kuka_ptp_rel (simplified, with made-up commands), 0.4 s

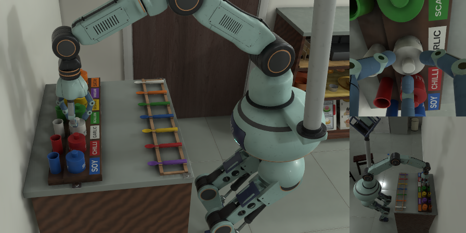R joints -5 40 66 -1 64 -138, 600 52 86, 0 0 -100, -80 60 1, 37, tips 0 -27 147, 23 13 147, -22 13 147. Torso joints 224. Base. Camera 508 1052 776, -18 -80 -57, -98 19 4

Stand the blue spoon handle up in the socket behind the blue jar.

PTP_REL {A1 -0.03, A2 -1.57, A3 -1.77, A4 0.01, A5 3.35, A6 -0.02}
GRIP(30.8)
SET_thumb({thumb_x 0.0, thumb_y 3.2, thumb_z -0.4})
SET_index({index_x -3.4, index_y -1.7, index_z -0.3})
SET_middle({middle_x 3.6, middle_y -2.4, middle_z -0.2})
